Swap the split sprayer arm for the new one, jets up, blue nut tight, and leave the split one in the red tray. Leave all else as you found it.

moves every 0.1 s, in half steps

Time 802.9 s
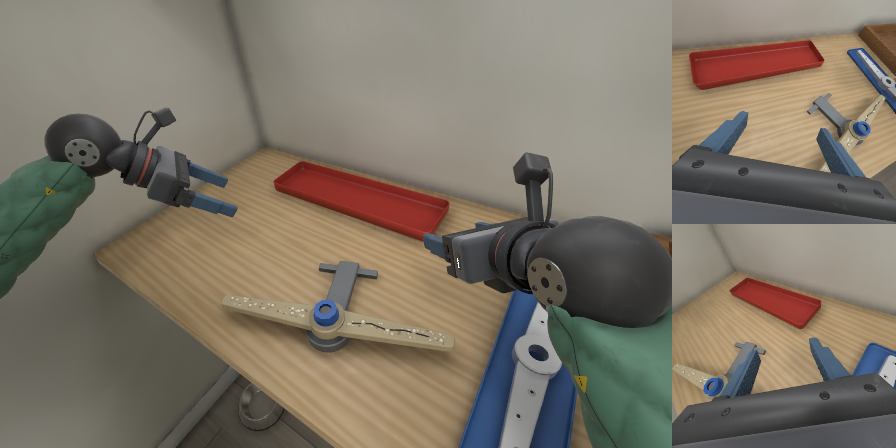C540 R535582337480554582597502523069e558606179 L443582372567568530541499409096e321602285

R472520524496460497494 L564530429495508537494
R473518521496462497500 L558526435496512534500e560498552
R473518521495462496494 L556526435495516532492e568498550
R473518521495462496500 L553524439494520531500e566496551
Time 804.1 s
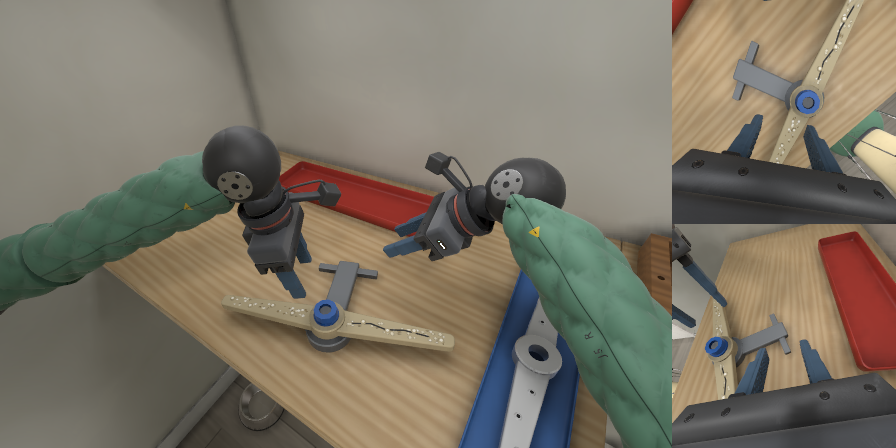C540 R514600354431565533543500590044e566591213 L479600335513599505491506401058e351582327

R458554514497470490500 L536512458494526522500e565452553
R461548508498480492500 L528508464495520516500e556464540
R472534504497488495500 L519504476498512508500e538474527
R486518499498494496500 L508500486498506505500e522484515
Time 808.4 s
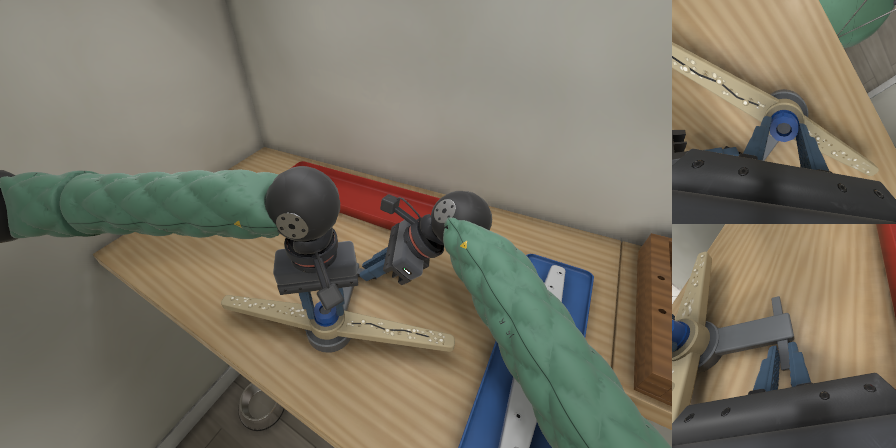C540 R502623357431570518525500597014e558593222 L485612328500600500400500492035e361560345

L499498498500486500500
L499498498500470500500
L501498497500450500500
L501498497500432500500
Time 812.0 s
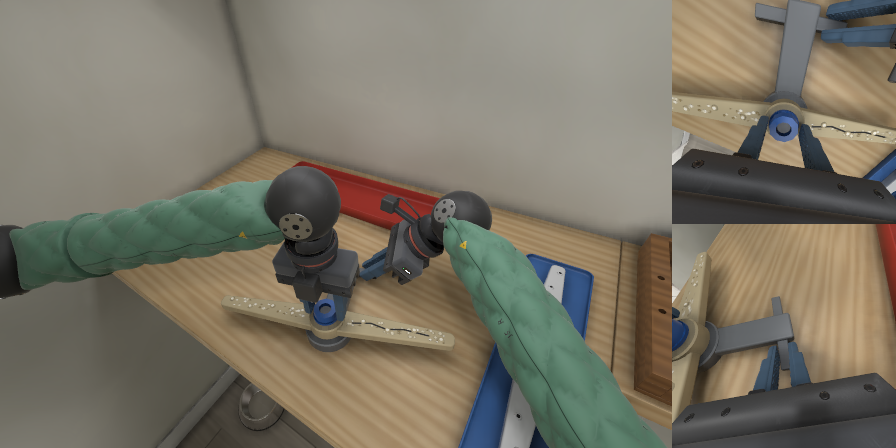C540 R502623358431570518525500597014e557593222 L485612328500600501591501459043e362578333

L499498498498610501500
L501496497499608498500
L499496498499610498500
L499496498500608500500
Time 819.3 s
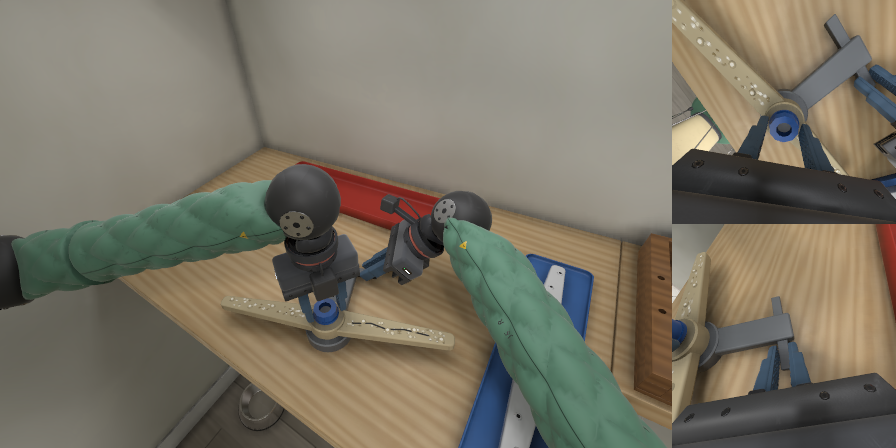C540 R502623358431570518525500597014e557593222 L486611328500600500597500526043e362581330

L499496498500604500500
L499496498500606500500
L501496497500606500500
L499496498500604500500
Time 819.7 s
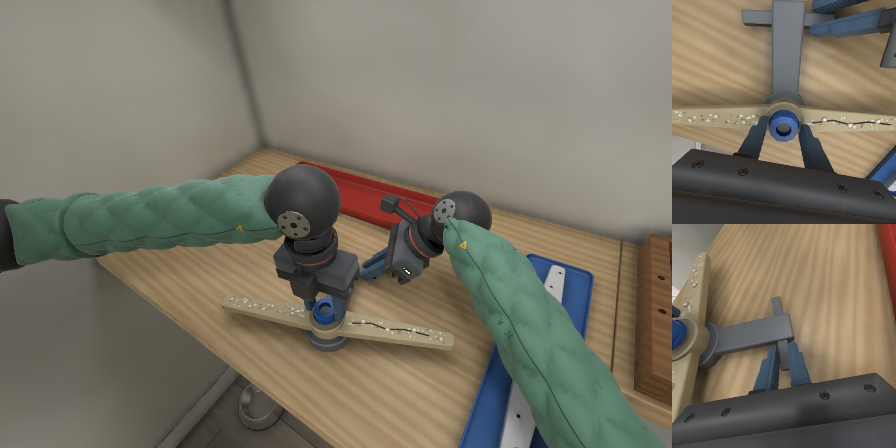C540 R502623358431570518525500597014e557593222 L485611328500600501590501457043e361569339

L499496498497606499500
L501496497497606499500
L501498497500604500500
L499498498500604500500
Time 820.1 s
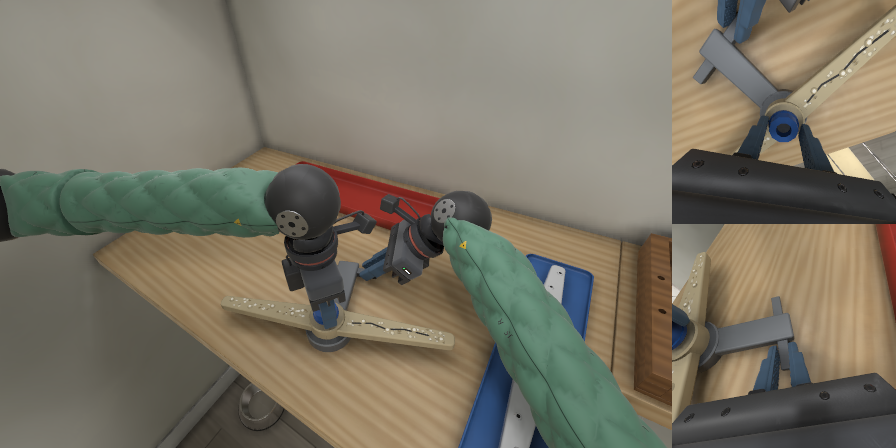C540 R502623358431570518525500597014e557593222 L485611328500600500521500402043e361559345

L499496498500604500500
L501496497500604500500
L501496497499606498500
L501496497499604498500
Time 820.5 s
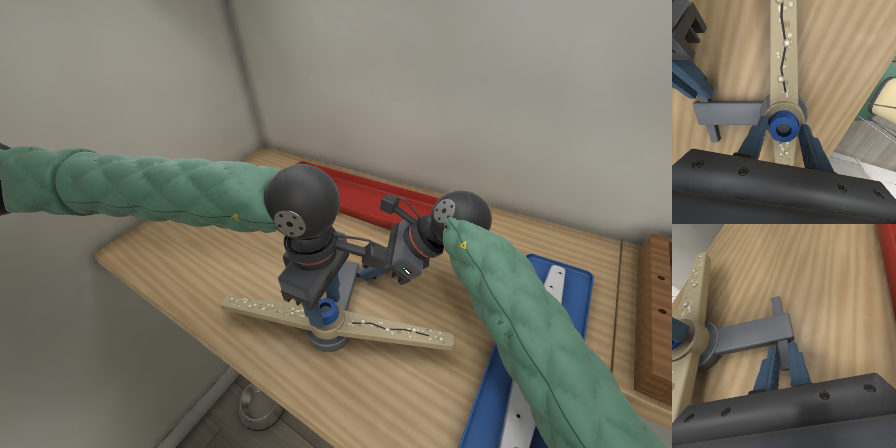C540 R502623358431570518525500597014e557593222 L485611328500600500445500417043e362550350

L499496498500606500500
L499496498500606500500
L501496497500604500500
L501498497500604500500
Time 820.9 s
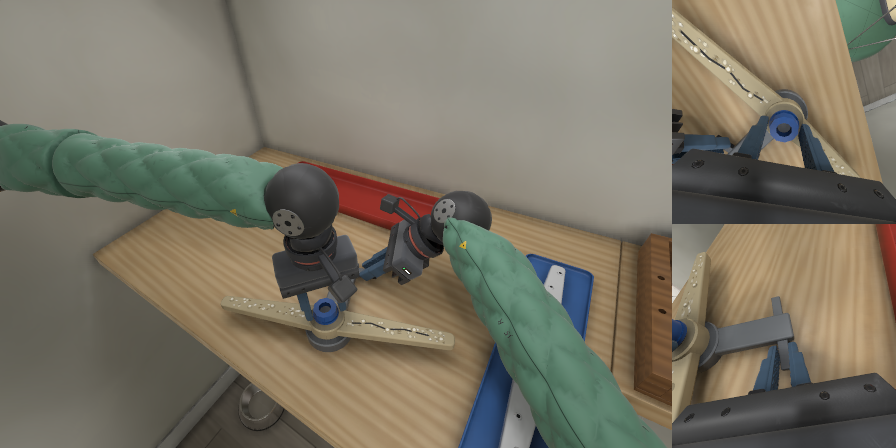C540 R502623358431570518525500597014e557593222 L485611328500600500402500482043e363542354

L501498497500606500500
L499496498500606500500
L499496498500606500500
L500498496500602500500
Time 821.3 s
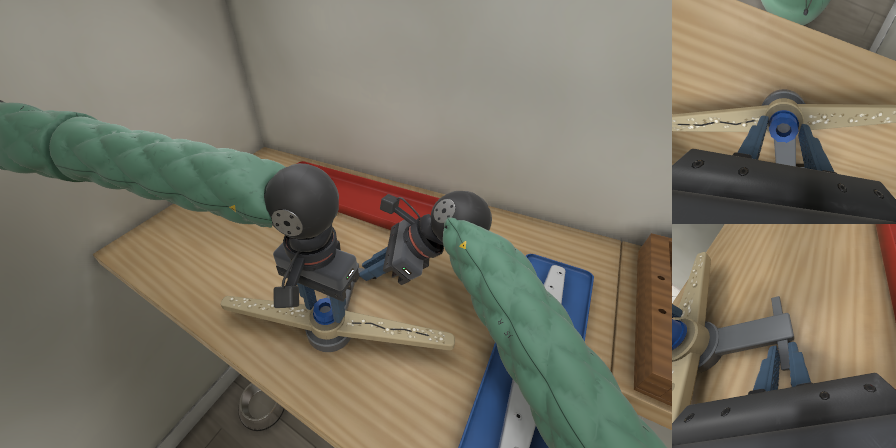C540 R502623358431570518525500597014e557593222 L485611328500600500419500558043e364535356

L501496497500586500500
L501496497501564502500
L499496498501532502500
L501498497500510500500
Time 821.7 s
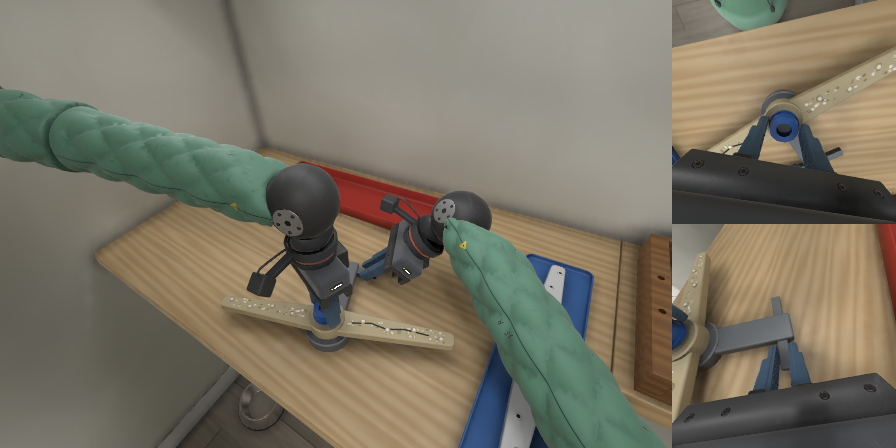C540 R502623358431570518525500597014e557593222 L485611328500600500447500585043e366530358

hold
L499496498500500500460
L498496496500500500460
L500498496500500500460
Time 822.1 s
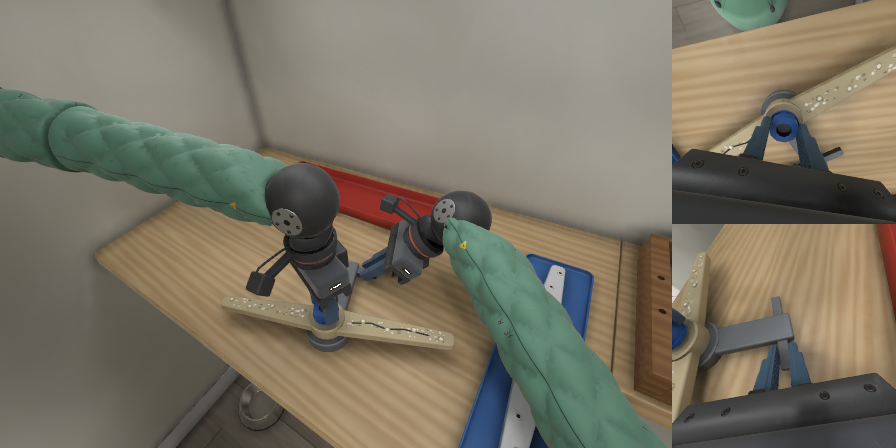C540 R502623358431570518525500597014e557593222 L485611328500600500448500585035e366530358

L501498497500500500464
hold
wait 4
L501498497500454500500
L501498497500408500500
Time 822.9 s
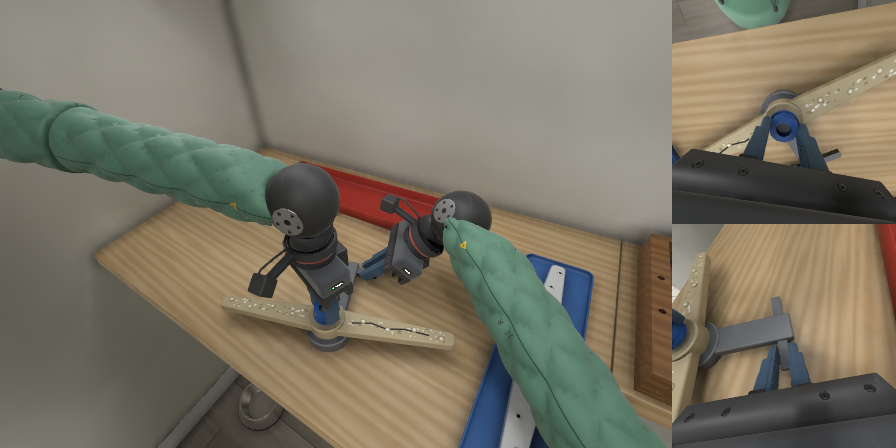C540 R502623358431570518525500597014e557593222 L485611328500600500436500577035e366532358

L499498498500392500500
L499498498500392500500
L499498498500390500500
L501498497500392500500
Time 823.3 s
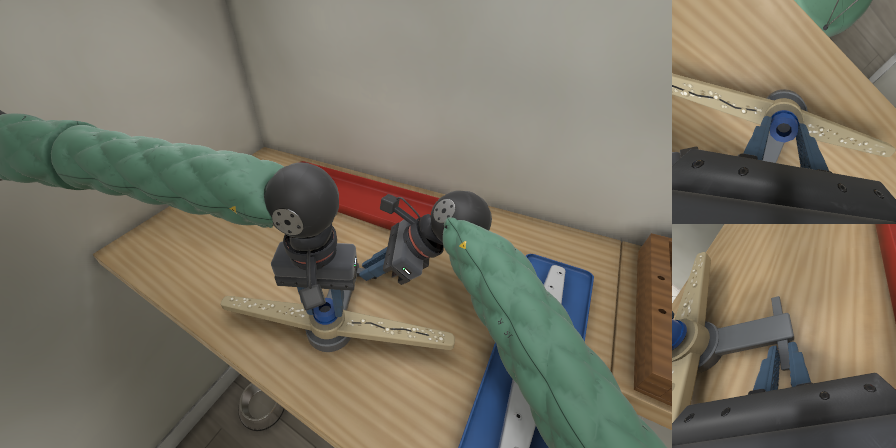C540 R502623358431570518525500597014e557593222 L485611328500600500400500504035e363540355

L501498497501392502500
L501498497501392502500
L501498497500388500500
L499498498500390500500e500536484
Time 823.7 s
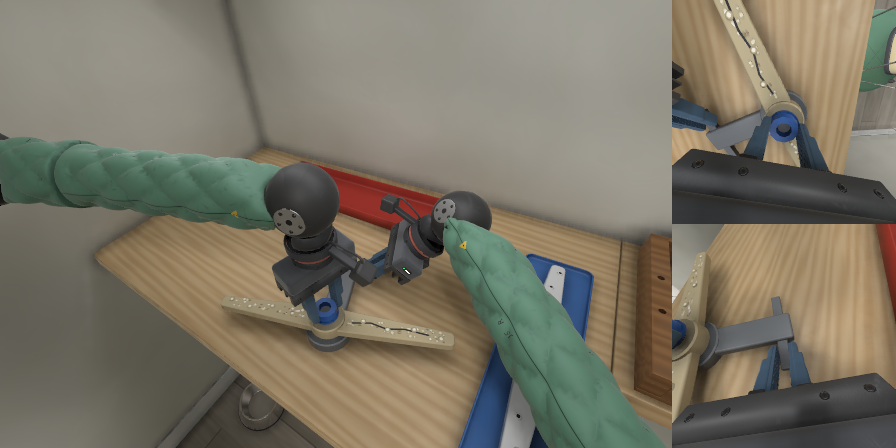C540 R502623358431570518525500597014e557593222 L486611328500600500429500429035e362548351

L498498496500392500500
L500498496500390500500
L501498497500392500500
L501498497500390500500
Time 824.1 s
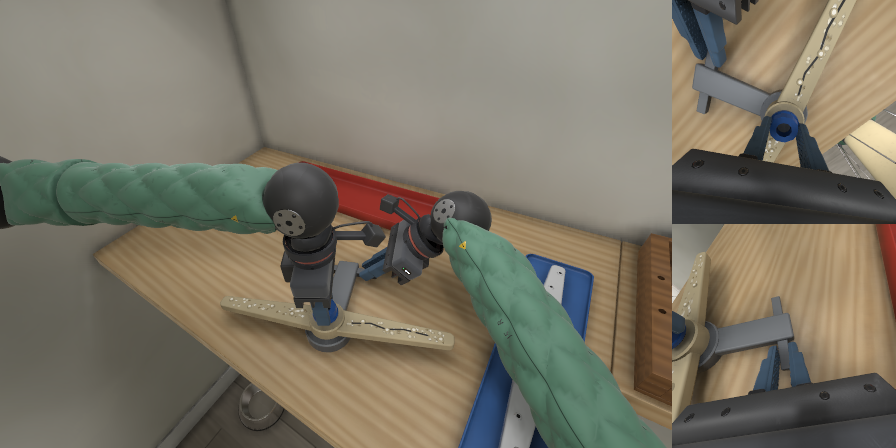C540 R502623358431570518525500597014e557594222 L485611328501600500494500400035e361556347

L501498497500390500500
L500498496498388501500
L500498496498392501500
L500498496500392500500
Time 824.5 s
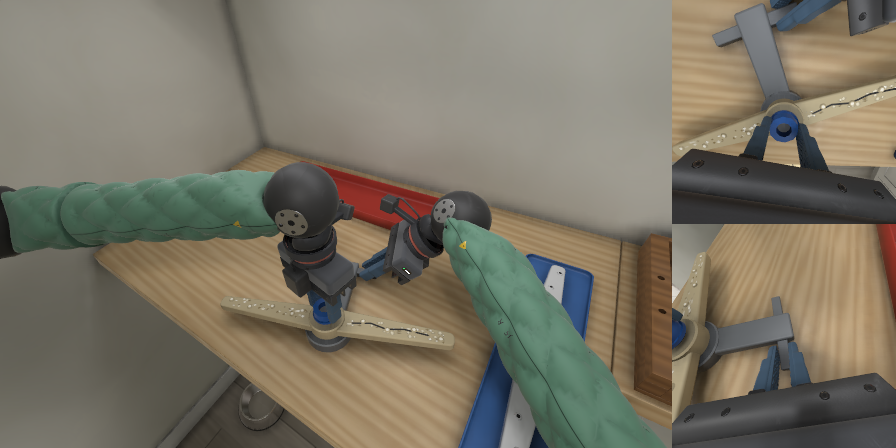C540 R502623357431570518525500597014e557594222 L485610328500600500577500437035e361566341

L501498497500390500500
L501498497498390501500
L501498497500390500500
L500498496500396500500
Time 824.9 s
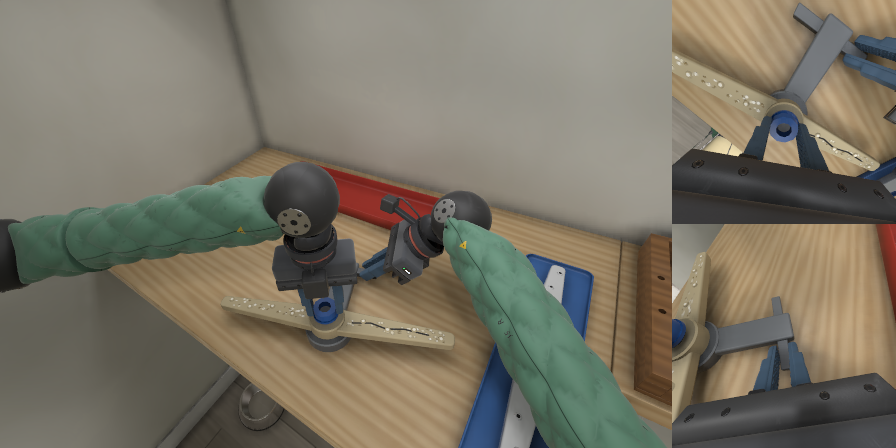C540 R502623358431570518525500597014e557593222 L485610328500600500600500504035e361577333

L500498496500416500500e510514490
L501498497500440500514e504480516
L499498498500468500508
Le505490509
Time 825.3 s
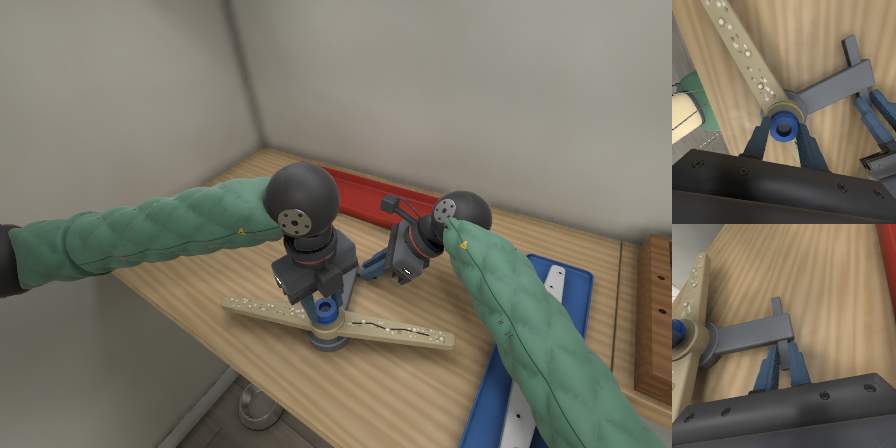C540 R502623357431570518525500597014e557593222 L485610328500600500582500557036e362577333

hold
L501496497500508500500
L501496497500544500500
L501496497500584500500
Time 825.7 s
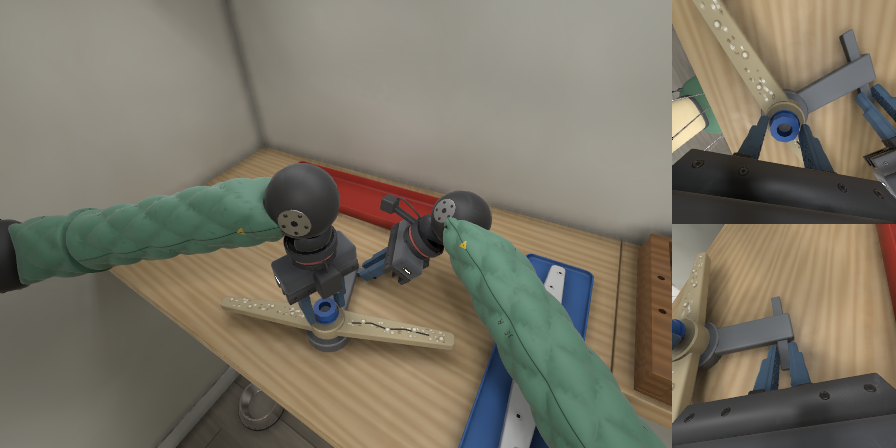C540 R502623358431570518525500597014e557593222 L485611328500600500589500546043e361575335

L501496497500604500500
L499498498500604500500
L499496498500604500500
L501496497500604500500
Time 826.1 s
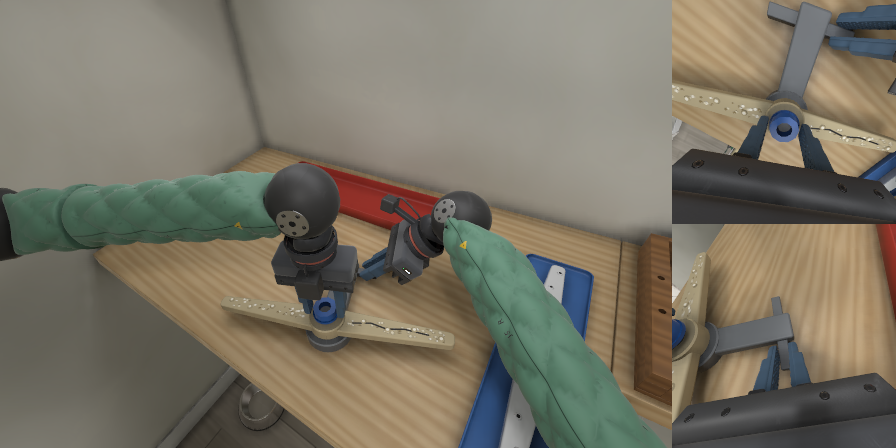C540 R502623358431570518525500597014e557593222 L485611328500600501595500470043e361565342

L499496498500606500500
L499496498498606501500
L499496498498606501500
L501498497499606498500
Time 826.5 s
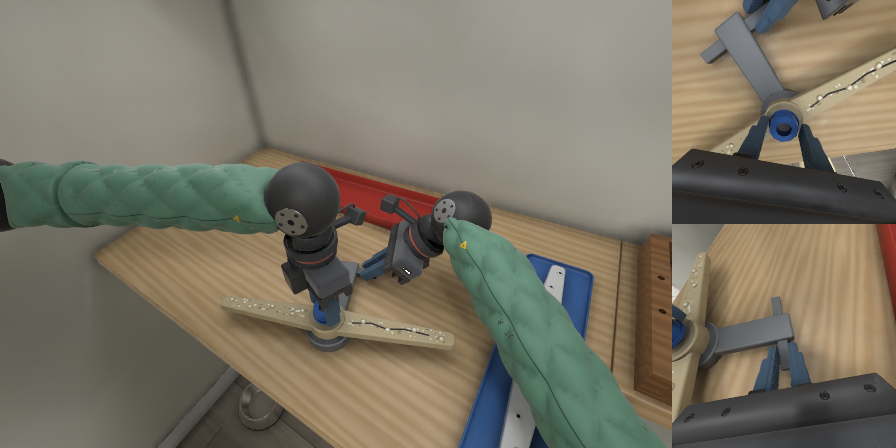C540 R502623358431570518525500597014e557593222 L485610328499600500544500410043e361555348

L501498497499604498500
L501496497500606500500
L501496497500604500500
L499496498500604500500
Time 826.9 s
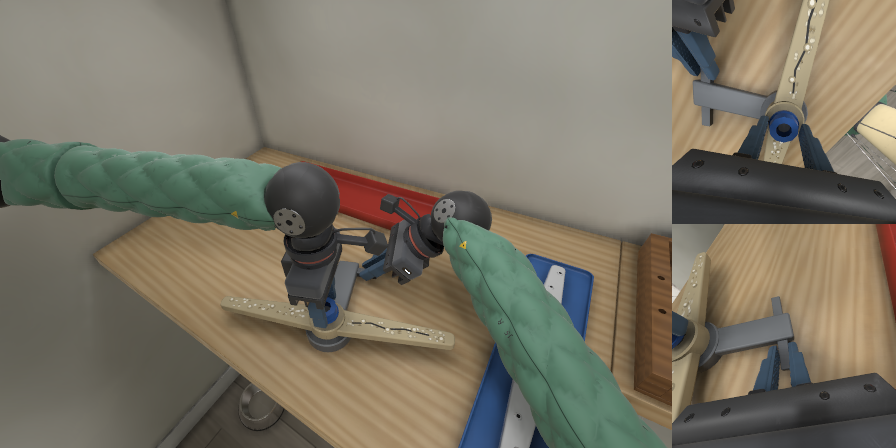C540 R502623358431570518525500597014e557593222 L486610328500600500477500403043e362547352

L499496498500606500500
L501496497500604500500
L501498497500608500500
L499498498500606500500e515462515
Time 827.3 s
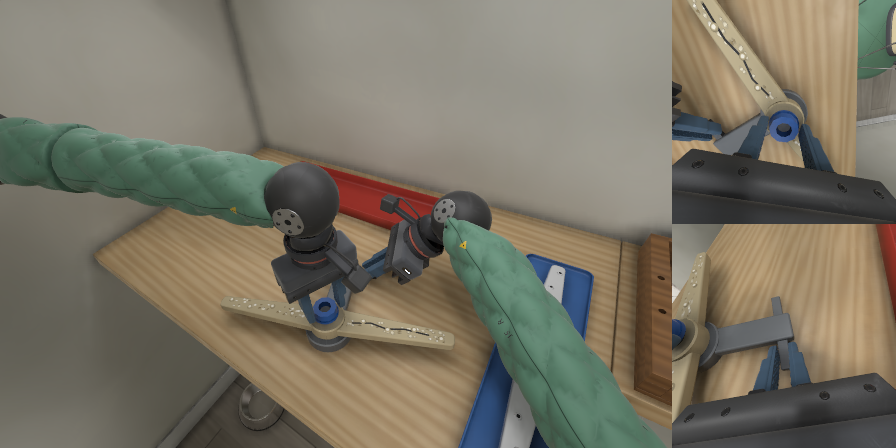C540 R502623358431570518525500597014e557593222 L485611328500600500409500459043e364539355

L499496498500604500500
L501496497500604500500
L500496496500606500500
L501496497500606500500
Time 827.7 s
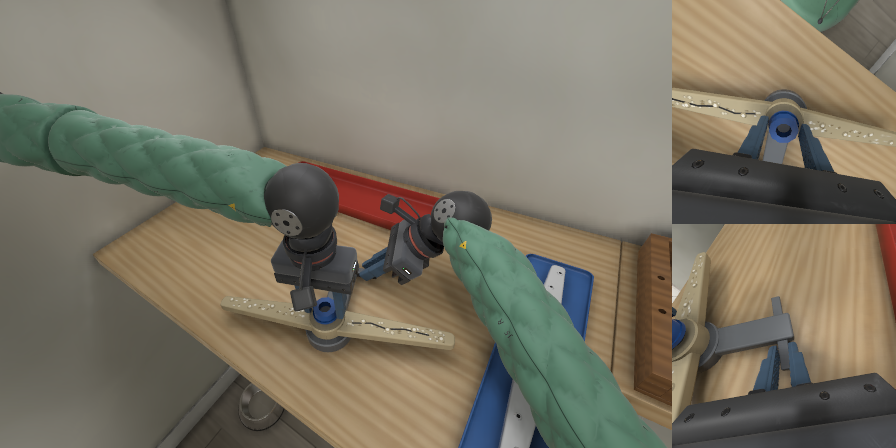C540 R502623358431570518525500597014e557593222 L485610328500600500407500536043e365531358

L499496498500606500500
L501498497500602500500
L501498497501584502500
L501496497501564502500
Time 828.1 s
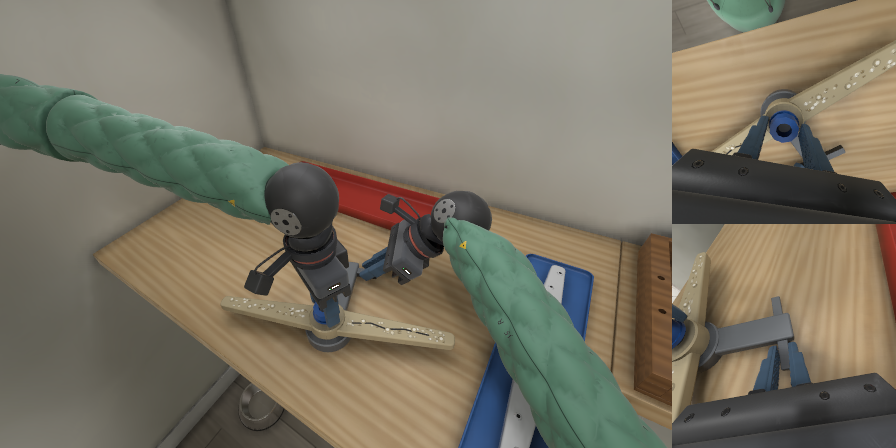C540 R502623358431570518525500597014e557593222 L485611328500600500456500590043e367525360

L501496497500532500500
L499498498500510500500
hold
L500496496500500500460
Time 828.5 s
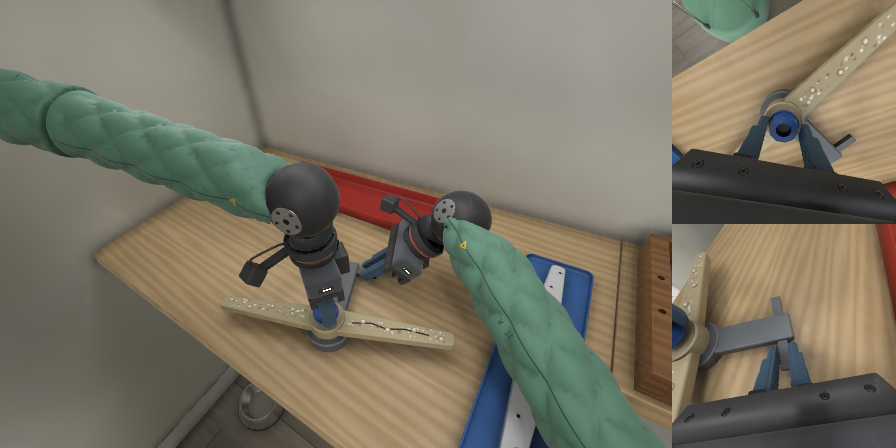C540 R502623358431570518525500597014e557593222 L485611328500600500470500595043e368524360

L501496497500500500460
L501498497500500500460
L501498497500500500460
L501498497500500500490
L501498497500500500490
L501498497500500500490
hold
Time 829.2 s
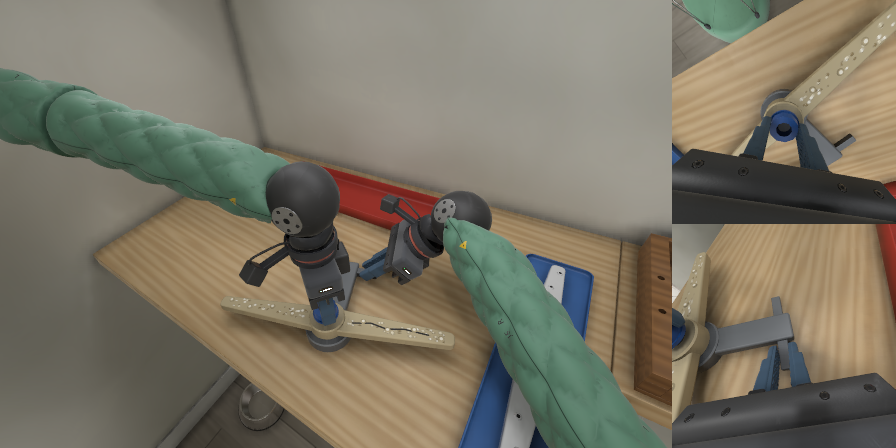C540 R502623358431570518525500597014e557593222 L485610328500600500470500595035e368524360

hold
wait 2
L500498496500454500500
L500498496500410500500
L499498498500396500500e498530492
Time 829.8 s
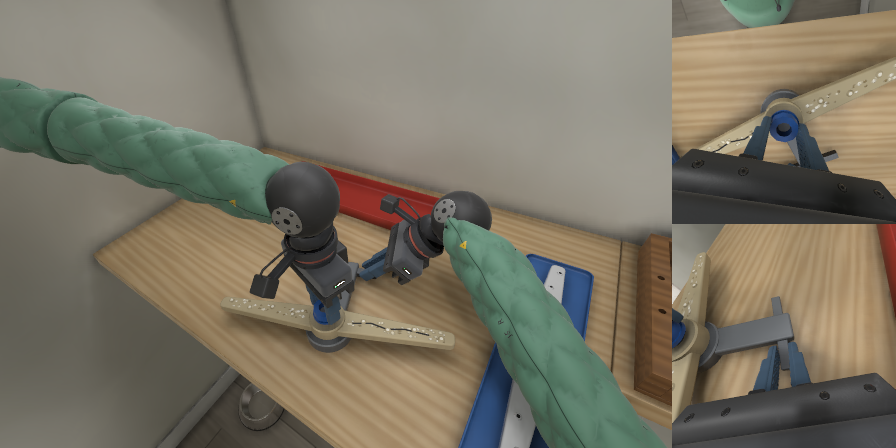C540 R502623357431570518524500597014e557593222 L485610328500600500432500574035e367527359

L499498498500394500500
L499498498500394500500
L500498496500394500500
L501498497500394500500
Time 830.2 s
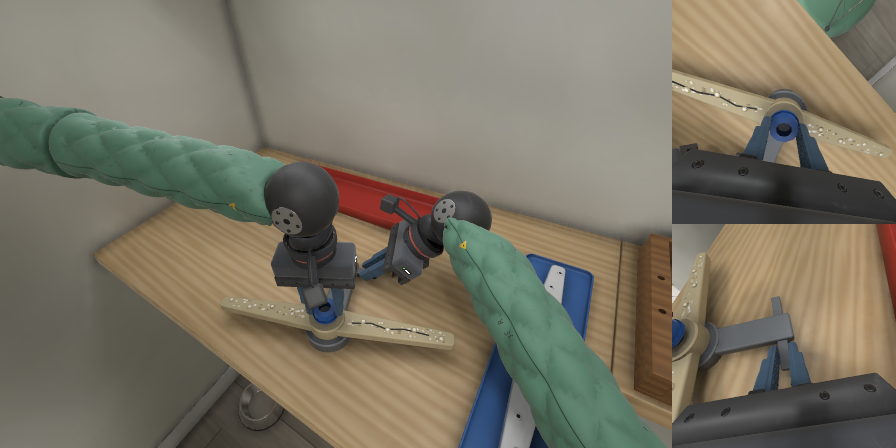C540 R502623358431570518525500597014e557593222 L485610328500600500401500512035e365533357

L501498497500392500500
L499498498500392500500
L499498498500392500500
L501498497500392500500
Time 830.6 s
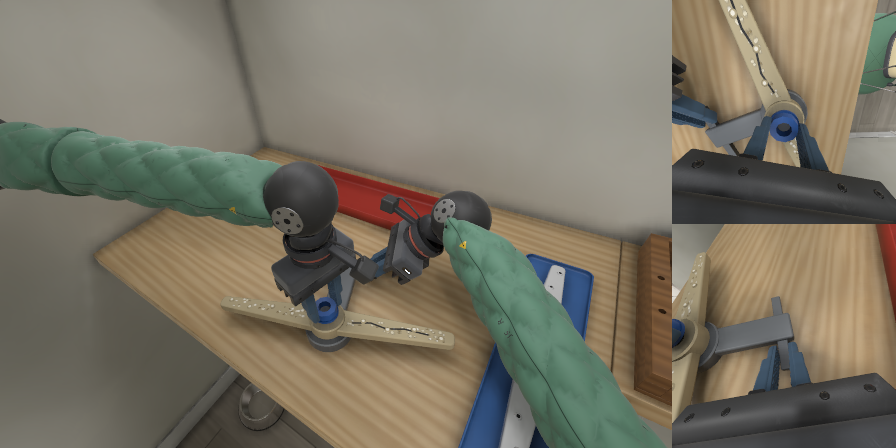C540 R502623358431570518525500597014e557593222 L485610328500600500431500427035e363542354

L501498497500394500500e502532487
L501498497500394500500
L501498497500392500500
L500498496500394500500
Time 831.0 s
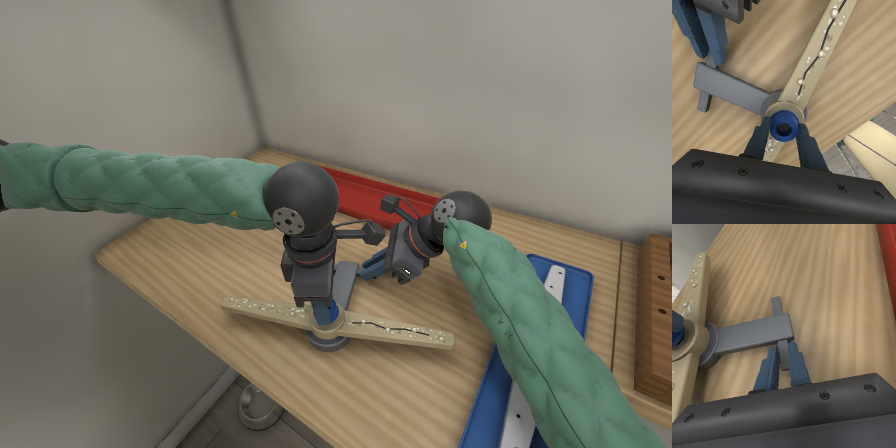C540 R502623358431570518525500597014e557593222 L485610328500600500496500400035e362549351

L500498496500394500500
L501498497500392500500
L501498497498392501500
L501498497500394500500
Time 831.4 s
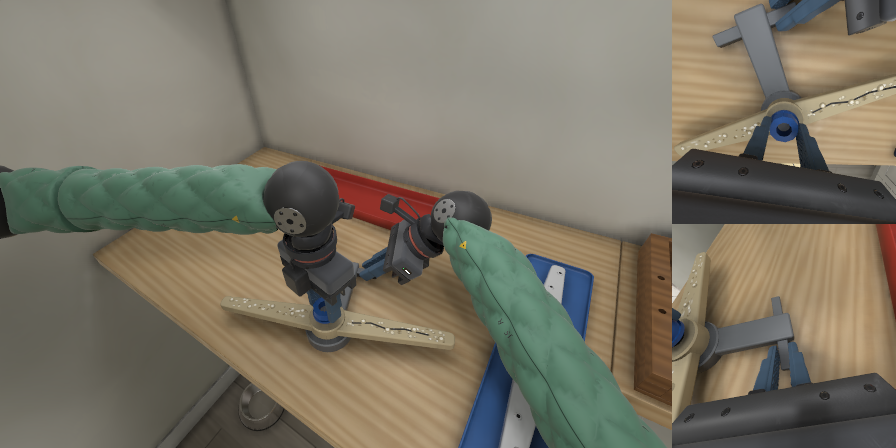C540 R502623358431570518525500597014e557593222 L485610328500600500577500436035e361558346

L501498497500394500500
L501498497500392500500
L501498497500392500500
L501498497500394500500
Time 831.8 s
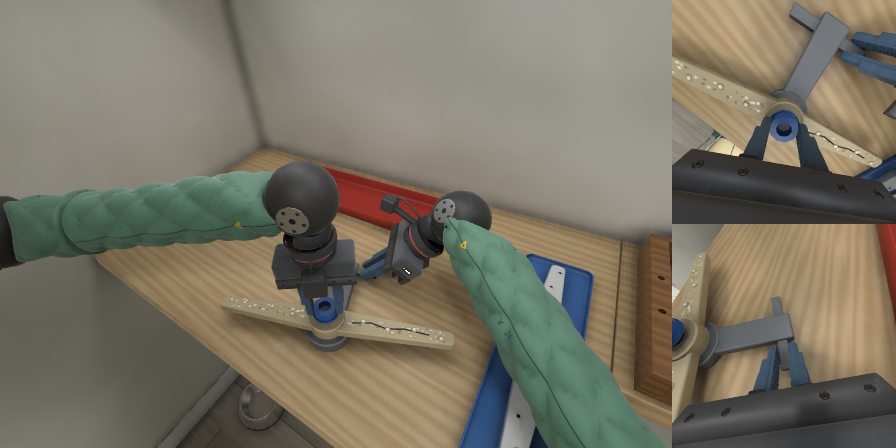C540 R502623358431570518525500597014e557593222 L485610328500600500599500512035e361568340

L501498497500396500500
L500498496500418500500
L498498496500442500500e508522485
L499496498500470500500
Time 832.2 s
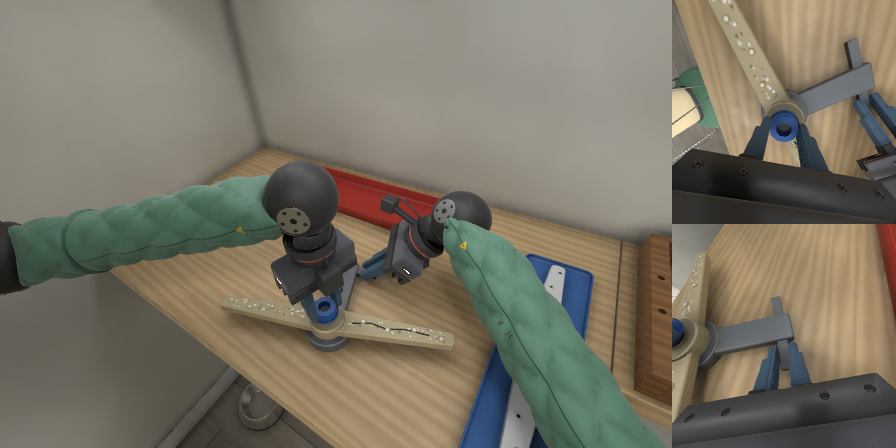C540 R502623357431570518525500597014e557594222 L485610328500600500578500563035e361577334

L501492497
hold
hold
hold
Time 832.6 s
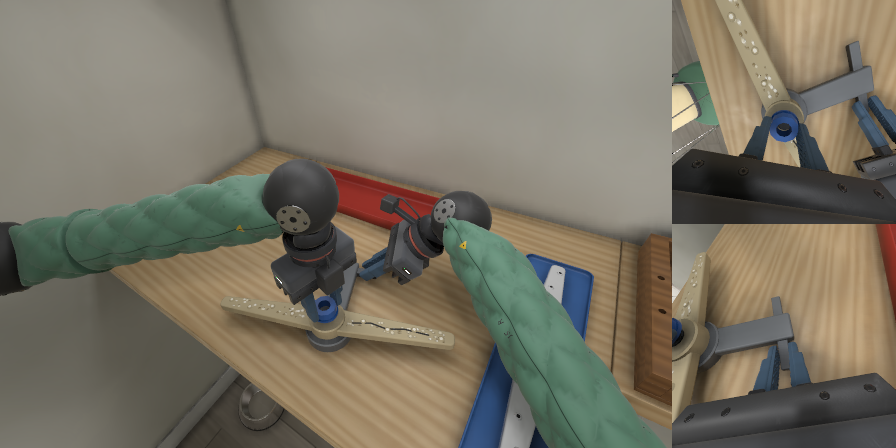C540 R502623358431570518525500597014e557594222 L485609328500600500577500563035e362577334

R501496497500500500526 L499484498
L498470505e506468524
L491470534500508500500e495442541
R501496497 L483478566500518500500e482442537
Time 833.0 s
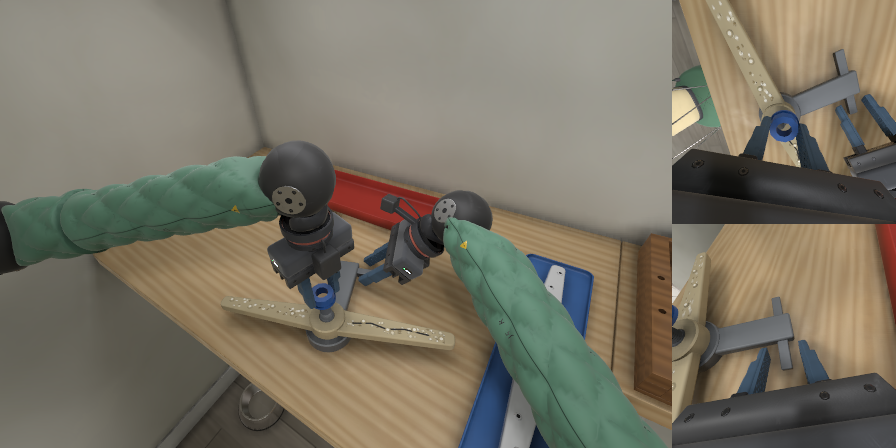C540 R502623357431570518525500597040e557593222 L484605333500600500580500560036e361570338

R502486499 L476492590500524500500
R505470497500500500526 L473500601500526500500
R510446490 L474504603500528500500
R511426478500500500515 L473504601500528500500
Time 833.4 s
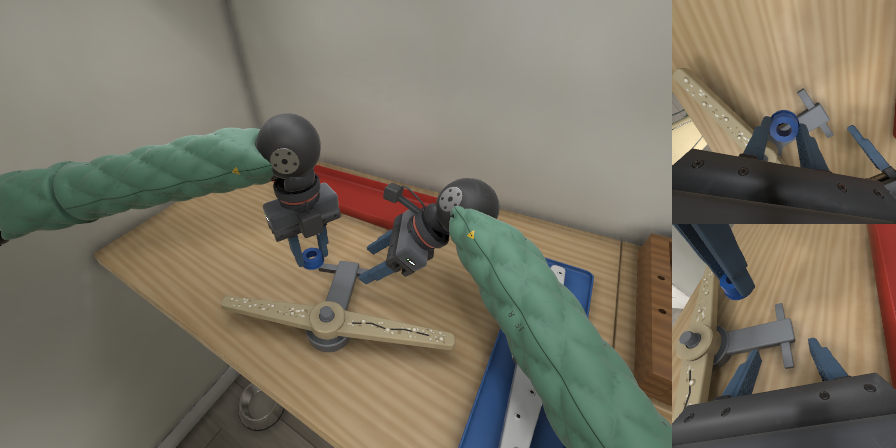C540 R504614356431570518525500597075e560592222 L478606356500600499591500542035e354561343

R498428454499500498500 L475506605502528499500
R477448428e517506464 L474514598502526499500
R458468414501500497500e507518451 L476528590502526499500
R448486412500500496500e505518450 L481540574502524499500
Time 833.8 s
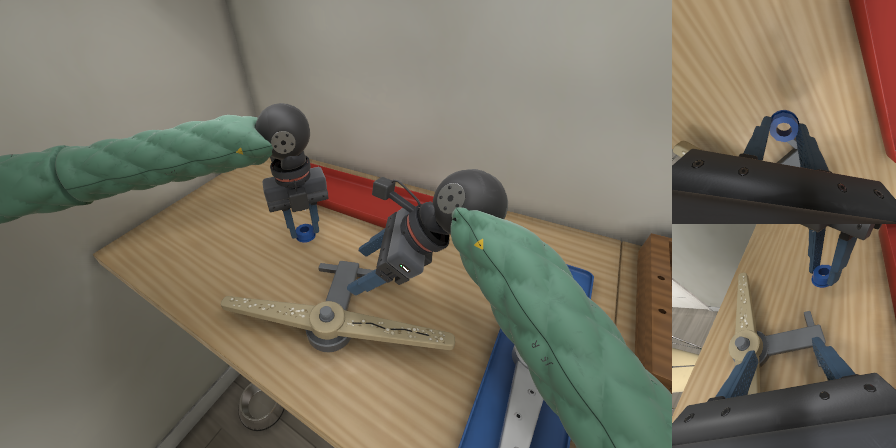C540 R498605341433572518525499597076e565592212 L473611377500600499597500523035e350556345

R445500420498500496500e498518458 L487536548503516501500
R447506431 L493526529503510501500
R462506450 L499512510
R478502469500500500500 L500502500
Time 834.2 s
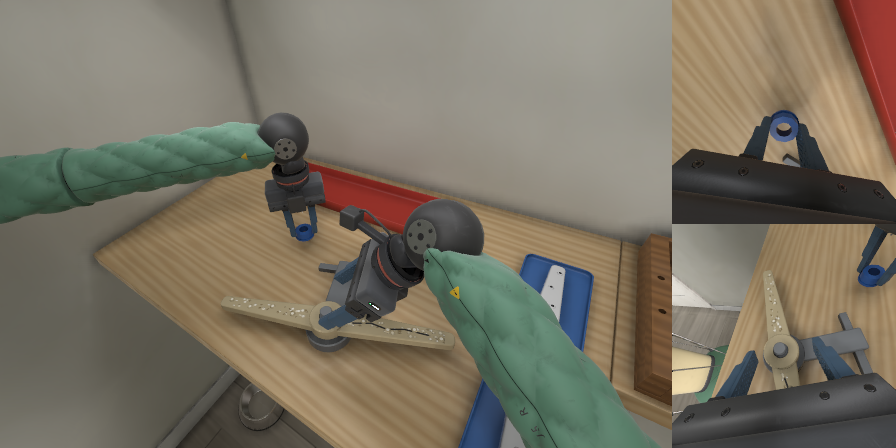C540 R488606328434573518526499597076e565596203 L471616383500600500599500517035e350555345

R490500485 L501498497500500500500
L501496497
hold
hold
hold
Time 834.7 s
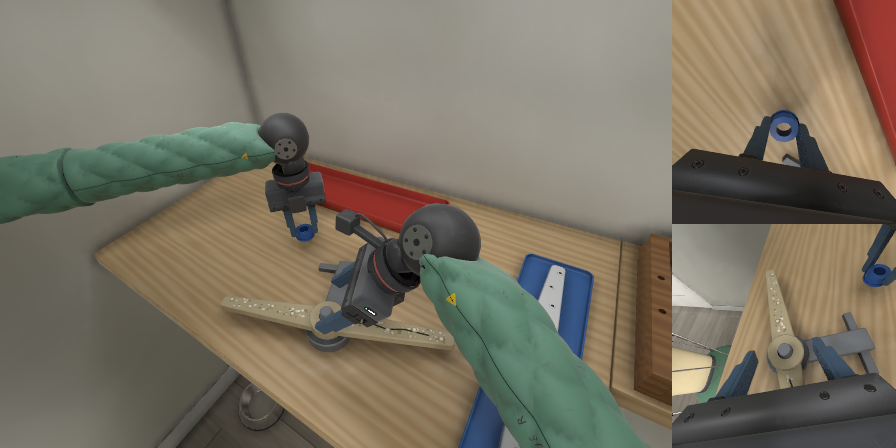C540 R487607328434573518526499597076e565596202 L471616383500600500599500516035e350556345

hold
R502496495
L500494496
hold
L501496497
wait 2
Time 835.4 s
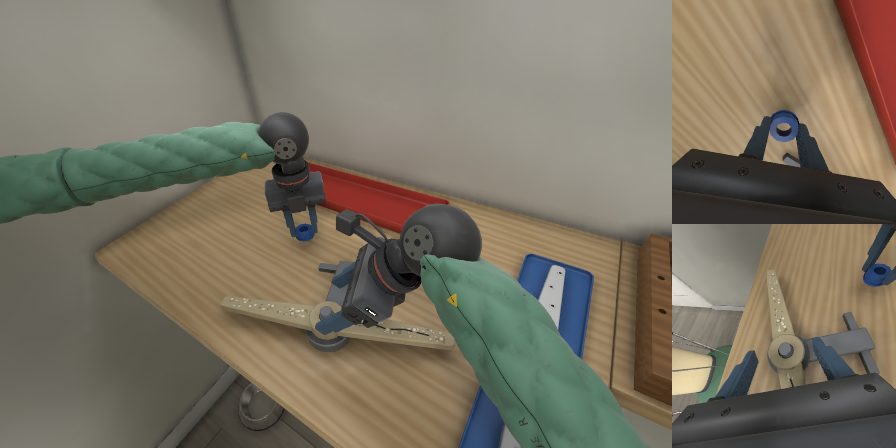C540 R487606327434573518526499597076e565596201 L471616382500600500599500517035e350555345

R496508497500500500492
R491520500
R487532500500498500500
R485538501
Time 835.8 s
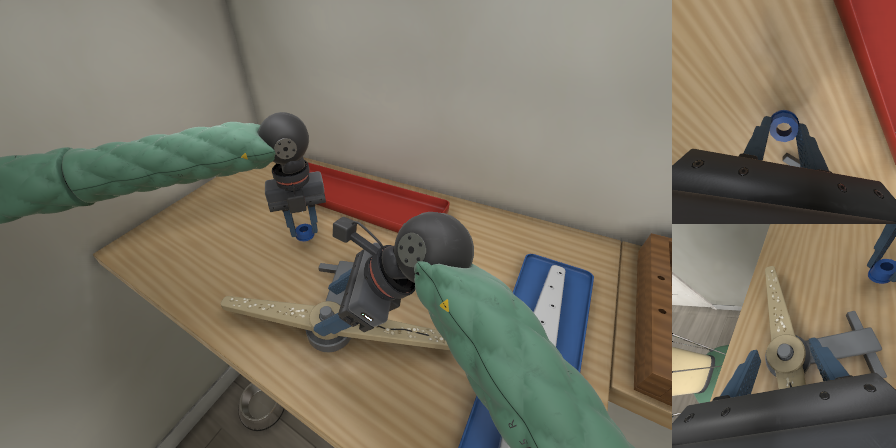C540 R486610328434573518525500597068e563597202 L471616382500600500599500517035e350555345

R488536499
R493526499500500500500
hold
R501502497
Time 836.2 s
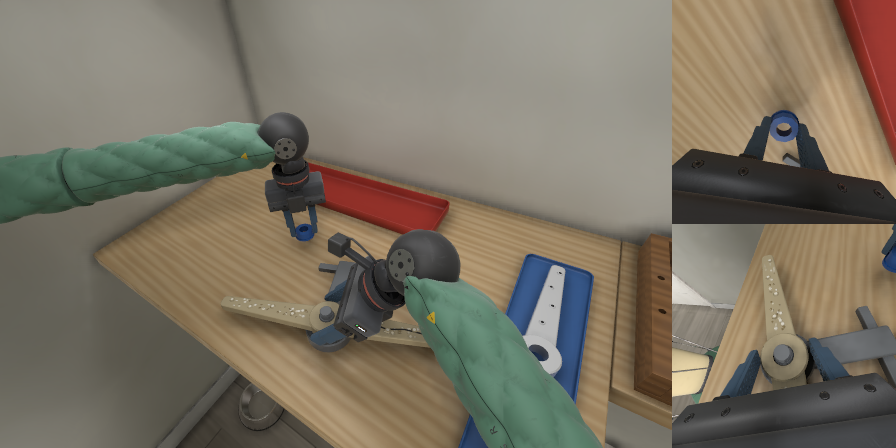C540 R483617328434573517525500597068e561599201 L471616382500600500599500517035e350555345

R501498497500500500460
R501498497500500500460
R501498497500500500460
R501496497500500500490
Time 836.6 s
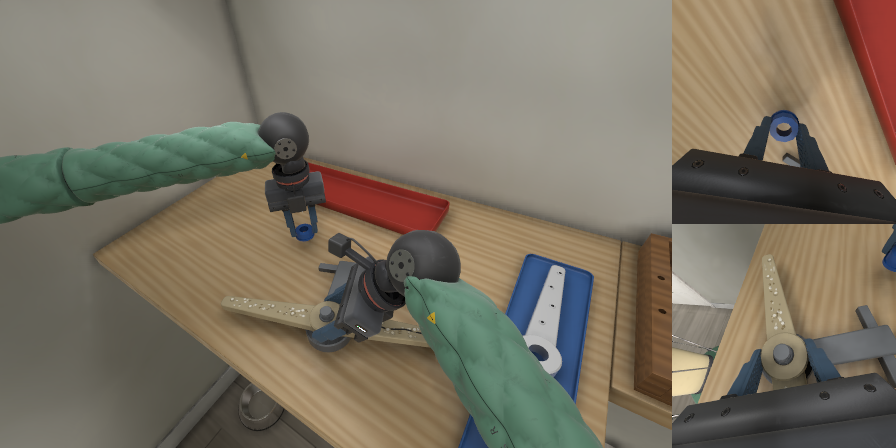C540 R483617328434573517525500597057e561599201 L471616382500600500599500517035e350555345

R501496497500500500490
R501486497500500500490
R501474497
R501458497e501494518
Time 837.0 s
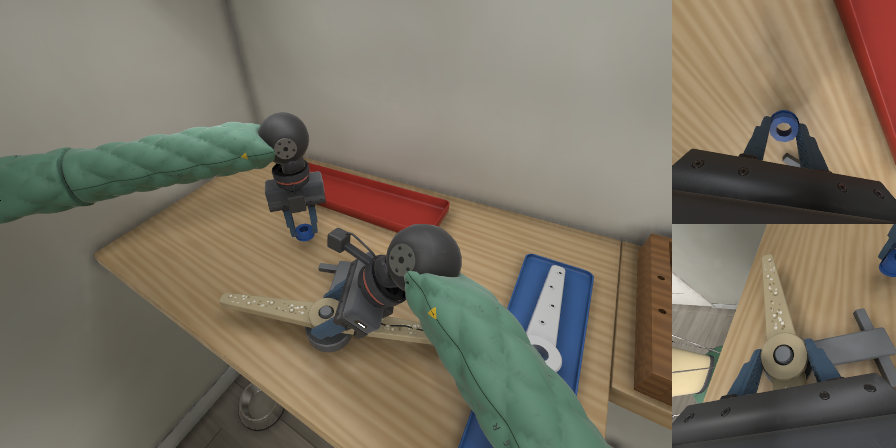C540 R483614328434573517525500597057e562598202 L471616382500600500599500517035e350555345

R501446497e503492521
R501434497e507486526
R501434497e508484527
R499448498e504488525
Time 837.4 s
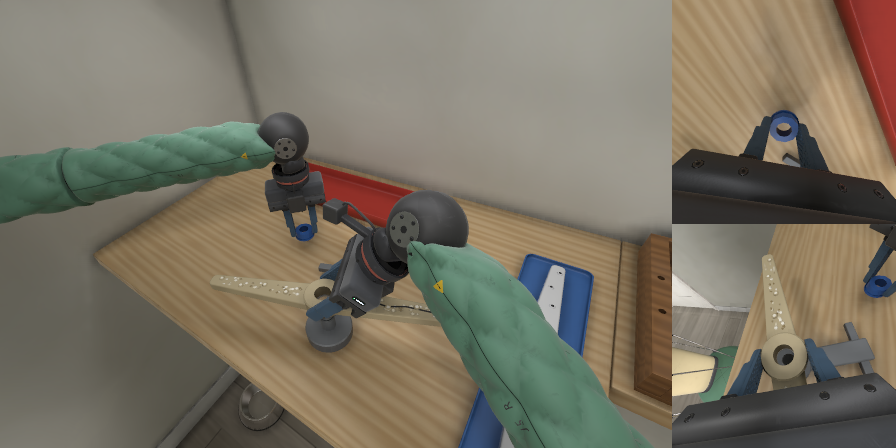C540 R483601328434573517525500597057e564596205 L471616382500600500599500517035e350555345

R501466497
R501482497
hold
hold
hold
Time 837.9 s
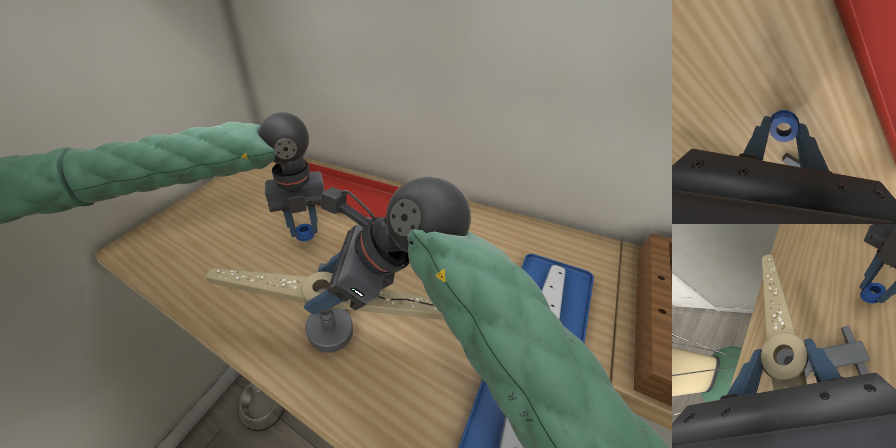C540 R483599328434573517525500597057e565595207 L471616382500600500599500517035e350556345

R504494495496504502500 L501504497
R510492493494508506500 L501512497
R518488490491514509500 L501522497
R523484488486520512500 L503528496
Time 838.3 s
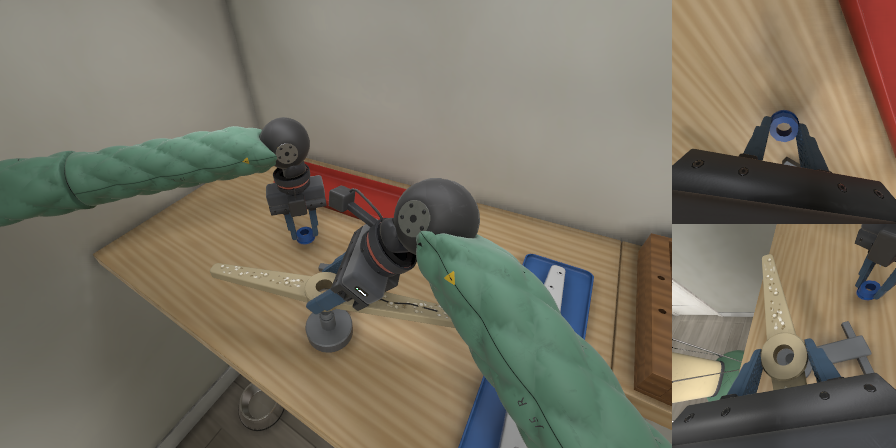C540 R485597327432571518531506595057e565595204 L471619383500600500599500517035e350557345

R525484487483524514500 L503522496
R527482487482526517500 L501514497500500500517
R527482487482526517500 L501506497
R530480488480528518500
